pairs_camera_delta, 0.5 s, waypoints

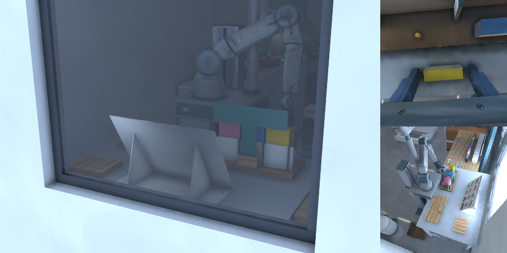R 390 115 2054, -11 99 6, -89 -13 44, 72. Base. Camera 1507, -1 -96 -29

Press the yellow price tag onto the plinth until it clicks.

position x=+0 y=+1 z=+0 rotation rx=+0.0 ry=+0.3 rz=+0.0 grip=-54 | base forward=+0 left=+0 turn_left=+0.0
